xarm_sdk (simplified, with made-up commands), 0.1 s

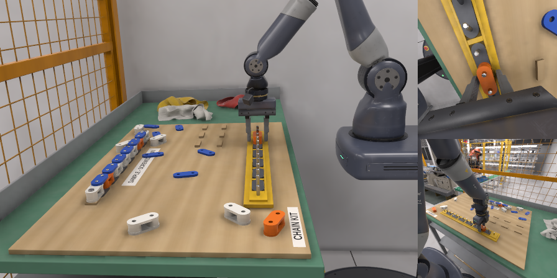R 414 -4 44, 0 0 -100, 100 1 0, 40. Base. Camera 398 1256 422, 13 -95 -29, -99 -12 -5
arm.set_servo_cartesian([414.3, -3.7, 43.6, -180.0, 0.1, 90.4])
arm.set_gripper_position(310)
base.move(0.0, 0.0, 0.0)

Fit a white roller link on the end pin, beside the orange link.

arm.set_servo_cartesian([414.1, -3.6, 51.1, -180.0, 0.1, 90.4])
base.move(0.0, -0.1, 0.0)
